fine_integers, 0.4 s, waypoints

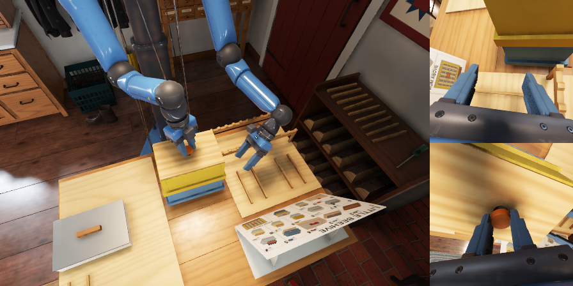R 549 -2 287, 18 10 -98, -47 88 0, 29. L 605 198 177, 24 -67 -70, -94 3 -34, 70. Base. Camera 945 -75 921, -51 22 -83, 35 94 4
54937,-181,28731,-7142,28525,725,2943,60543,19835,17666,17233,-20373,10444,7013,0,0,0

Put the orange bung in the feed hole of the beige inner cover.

54929,-225,27573,-7122,28458,806,42,60547,19829,17664,17236,-20375,10440,7013,0,-11,-1
